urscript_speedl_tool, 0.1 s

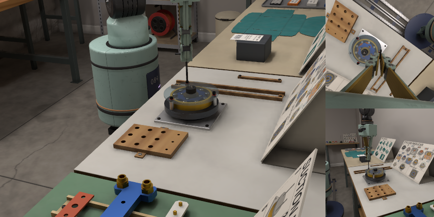R 43 427 1252, -1 100 0, -2 0 100, 4. Base. Camera 1413, -3 43 90, 100 6 0

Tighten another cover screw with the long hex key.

speedl(in_tool([-0.003, -0.003, 0.001, 0.00, 0.02, 1.52]), a=5)
rq_move(255)
set_base([0.000, 0.000, 0.00])
